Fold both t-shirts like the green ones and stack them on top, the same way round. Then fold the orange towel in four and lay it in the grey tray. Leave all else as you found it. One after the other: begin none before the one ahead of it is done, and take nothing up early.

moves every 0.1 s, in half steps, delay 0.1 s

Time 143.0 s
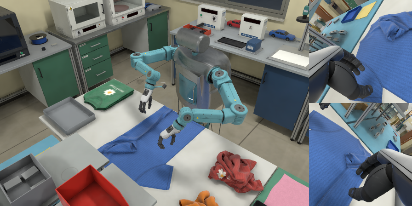C537 R481755577500600500443500418035t515522624i521572626m504572625e463711663 L510763505500600500594500534038t515479624i521427625m504427625e605722520

R554520494500464500500 L509510459500490500500
R554520494500464500500 L507512459500490500500
R556522495500462498500 L507514459498488500500
R556522495500462498500e506510489 L506514461498488500500
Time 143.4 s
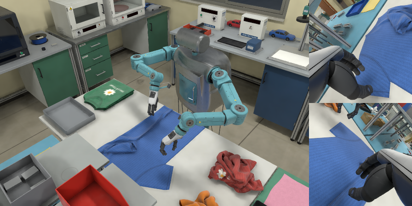C537 R492759575499600500467499406035t515522624i521572626m504572625e463715662 L512765496500600501591500541038t515479624i521427625m504427625e605723520

R558522493500464500500 L504514462500490500500
R560520493500464500500 L504514464500490500500
R560520493500462500500 L501516466500488500500
R560520493500464500500 L499516465500488500500
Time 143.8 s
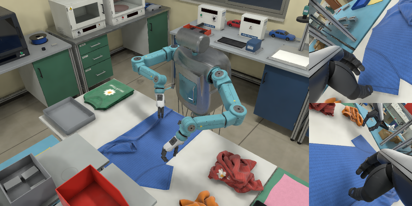C537 R505764574500600500494500400035t515522624i521572626m504572625e465717659 L514768487500600500588500548038t515479624i521427625m504427625e604724520

R562518492500464498500 L497516467498490500500e490498500
R564518492500464498500 L497516469498492502500
R566520494500464500500 L497516471500492502500
R564520494500466500500 L496520473500494500500
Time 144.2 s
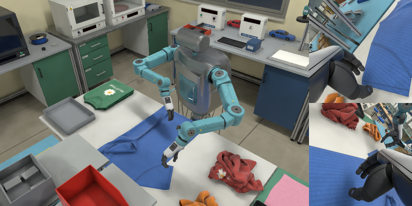C537 R518768572500600500521500402035t515522624i521572626m504572625e468720654 L513772480500600500584500555038t515479624i521427625m504427625e601724520

R564520492500466500500 L494522473
R564522494500466500500 L492526474500496500500
R562524494500468500500 L494528475
R562524494498470498500e527512470 L492530476498498500500
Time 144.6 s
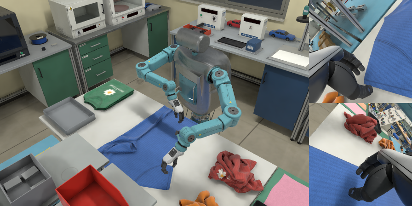C537 R532772571499600500546501411035t515522624i521572626m504572625e474724647 L512777474500600500581500558038t515479624i521427625m504427625e597726520

R561526496498470498500 L491530478498498500500
R557528497500474500500 L491530480500496500500
R555530499500480500500e536542477 L491530480
R555534499500486500500e539556484 L491530480
